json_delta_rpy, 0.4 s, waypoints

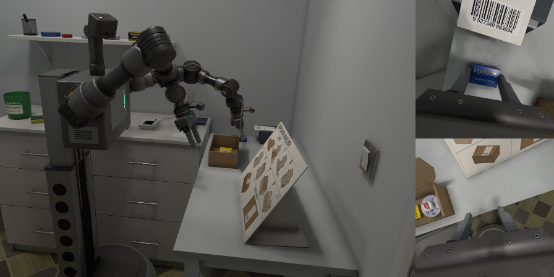R 483 -141 169, 42 -8 -90, -18 -98 1, 56. L 702 383 21, 28 0 -96, -1 -100 0, 59. Base. Camera 573 -1349 628, -4 94 -34, 100 5 4

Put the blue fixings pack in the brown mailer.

{"left": {"position": {"x": -10.0, "y": -1.5, "z": 55.2}, "rotation": {"roll": -0.1, "pitch": 0.2, "yaw": -0.4}, "grip": 0.51}}
